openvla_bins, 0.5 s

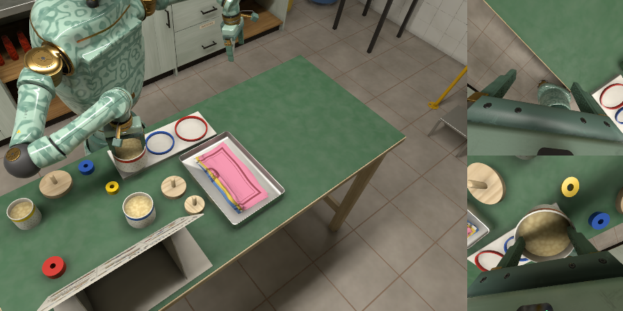R -344 -24 1192, -6 60 80, -96 19 -22, 85. L 10 -420 1436, 12 65 75, -34 74 -58, 110. Base. Camera 1905, 5 -60 -80

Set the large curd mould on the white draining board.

167 91 159 128 128 128 222 128 128 128 128 128 128 255 128 128 128
